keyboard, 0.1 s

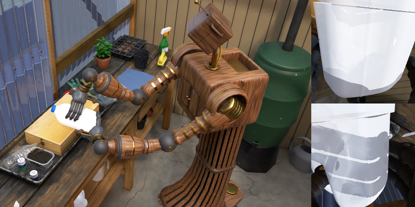R -346 1221 1476, -41 86 -30, 27 -20 -94, 63, tips 0 -44 145, 23 37 146, 0 37 147, -23 37 146. L -240 1301 1491, -31 20 93, 42 -85 33, 123, tips 0 71 145, 23 -70 147, 0 -70 147, -23 -70 147. Camera 1504, 5 60 80, 100 -8 0

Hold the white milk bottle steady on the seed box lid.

R> x15 L> x1
